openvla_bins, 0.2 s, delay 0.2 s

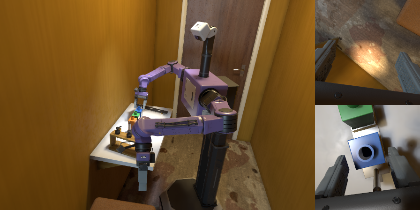R -141 17 1684, -15 98 8, -95 -17 25, 63. L -59 299 823, -2 100 -4, -10 4 99, 94. Base. Camera 879, 5 -90 -43

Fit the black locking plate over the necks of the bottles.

142 109 159 134 186 145 171 128 128 128 128 128 128 255 128 128 128
